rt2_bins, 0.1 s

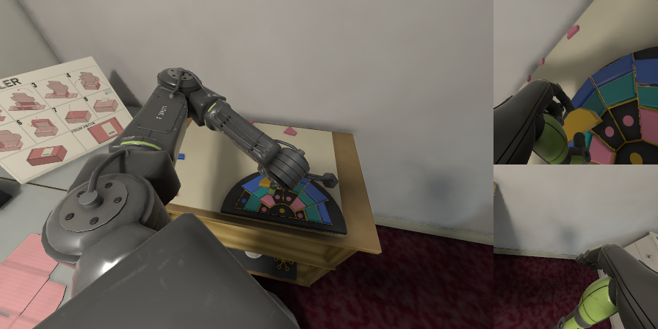R 520 -205 257, 0 0 -100, 100 0 0, 96, tips 15 -12 123, 21 106 124, 4 106 125, -13 107 122, -28 104 102. L 370 239 67, -10 14 -99, -81 -59 0, 20, tips 17 -23 107, 17 -70 107, 6 -45 62, -10 -43 56, -22 -42 50. Base. Head 44 49. Camera 78 55 538, 47 46 -75, 70 -72 0

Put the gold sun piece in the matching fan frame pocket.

0 128 127 128 128 128 128 0 128 128 128 128 128 128 128 128 128 128 128 128 128 128 128 122 114 126 129 128 127 243 128 128 128 128 128 128 128 128 128 128 128 128 128 128 128 128 128 128 128 128
